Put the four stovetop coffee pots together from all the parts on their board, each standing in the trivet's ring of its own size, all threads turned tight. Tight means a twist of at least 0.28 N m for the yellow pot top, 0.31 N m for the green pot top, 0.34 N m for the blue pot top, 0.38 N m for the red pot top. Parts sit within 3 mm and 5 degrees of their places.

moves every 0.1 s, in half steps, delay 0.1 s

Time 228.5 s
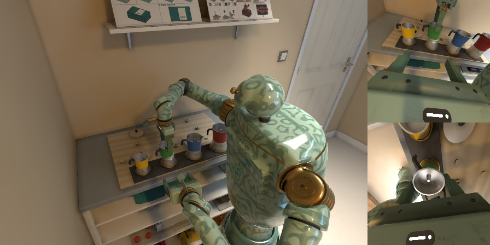C532 R480662448500600500456500590073e502612517 L494659396466531589593500535088e552663293

L484542594500504500500
L483542594500504500500
L482542593
L484540587498502501500
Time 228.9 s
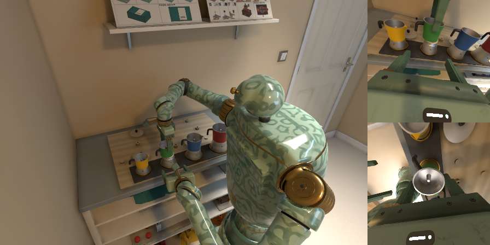C532 R480662448500600500456500590073e502612517 L489669419470530590595500532088e542670310

L488534571
L490526553
L494514528500500500500
hold
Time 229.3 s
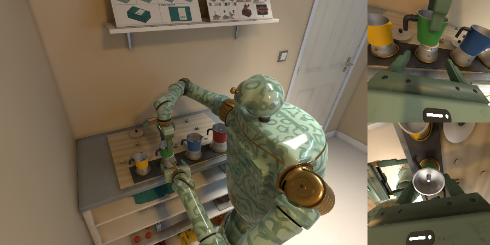C532 R480662448500600500456500590073e502612517 L486676435471531591595500530088e537674324

hold
hold
R508500503 L494506513
R514500508499498503500 L485512529
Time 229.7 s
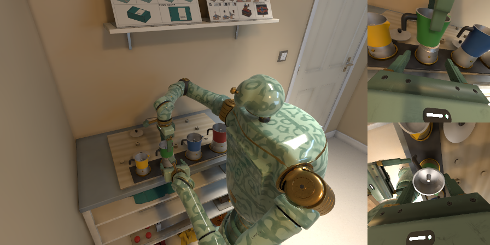C532 R480662448500600500456500590073e502613517 L485677436471531591595500530088e537674325

R511502506 L484516542
R505504502500500500500 L486516548
R500506500 L487514544
R500508500 L489510534
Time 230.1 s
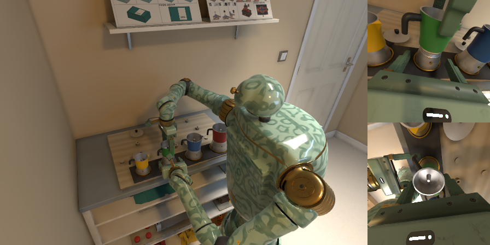C532 R482663449499600500456500590073e503613518 L482680443472531591595500530088e535674333

R502510499 L495504521
R502510499 L499502509
R502508499
R500506500 L500500500
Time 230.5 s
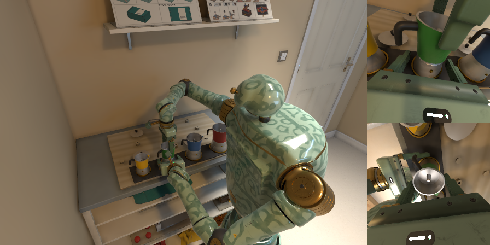C532 R482665449500600500456500590073e503614518 L480682449471531591595500530088e534674339

hold
hold
hold
L502500499500500500465
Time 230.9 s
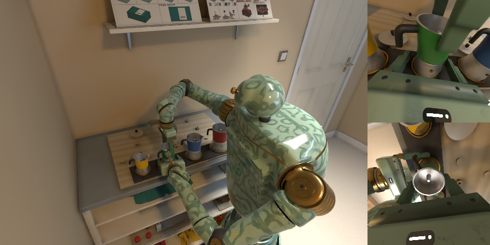C532 R482666449500600500456500590073e503614518 L480682450471531591595500530088e534674339

R500502500
hold
L500498500
R502502499500526500500
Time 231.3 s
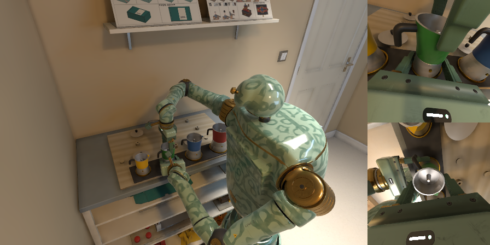C532 R482666449500600500456500590073e503614518 L480682450471531591595500530069e534674339

R502502499500570500500
R502502499500602500500
R502502499500612500500
R502502499500614500500
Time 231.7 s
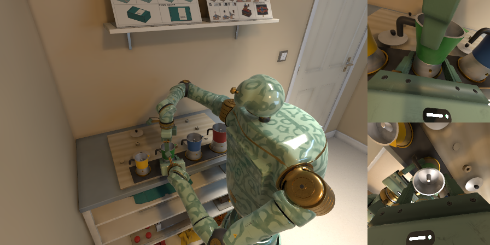C532 R482666449499600500510500600073e503616518 L480682450472531591595500530069e534674339

R502502499500612500500
R503502501500614500500
R502502499500614500500
R502502499500614500500
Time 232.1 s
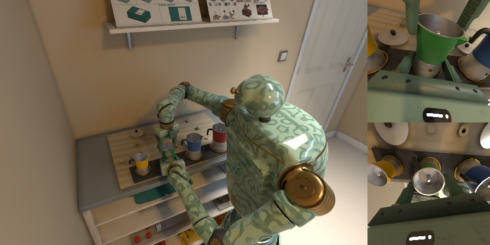C532 R482666449499600500581501559073e503618518 L480682450472531591595500530068e534674339

R502502499500614500500
R502502499499614498500
R502502499500614500500
R502502499500612500500
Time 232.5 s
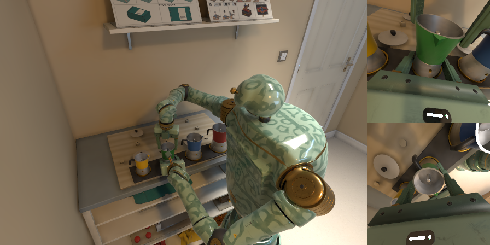C532 R482666449499600500598501478073e502621518 L480682450472531591595500530068e534674339

R502504499500612500500
R502504499498614501500
R502502499498614501500e502510499
R502502499499614498500
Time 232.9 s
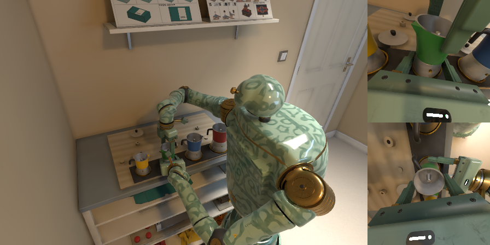C532 R482666449499600500548501412073e502624517 L480682450471531591595500530068e534674339

R502502499499612498500
R502502499499612498500
R502502499500614500500
R502502499500612500500
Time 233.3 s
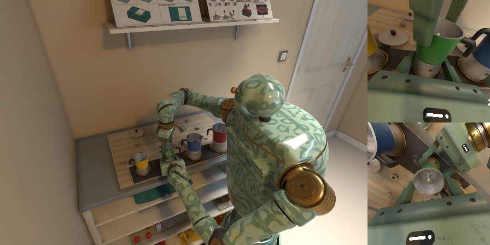C532 R482666449500600500466500406073e502627517 L480682450471531591595500530068e534674339

R502502499498612501500
R502502499498612501500
R502502499500612500500
R502504499500614500500e499514498
